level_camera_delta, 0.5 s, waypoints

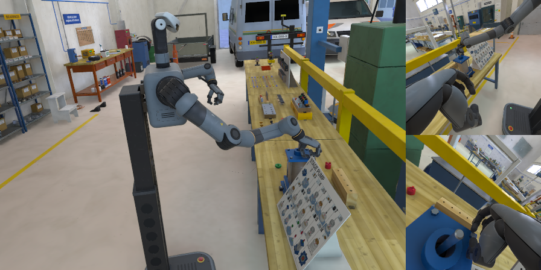R 492 712 1336, 7 100 -1, 98 -7 -18, 4, tips 17 31 107, 25 59 108, 6 44 73, -13 40 65. L 27 541 1788, -29 90 -32, -75 0 66, 10, tips 18 -28 108, 26 -65 109, 6 -44 74, -13 -40 67. Base. Camera 933, -3 38 92, 100 7 0

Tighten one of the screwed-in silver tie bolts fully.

R502502500499400500501t500500501i500504501m500500502r500500502 L500500498500500500500t500500500i501500500m500500500r500500500 B500500500
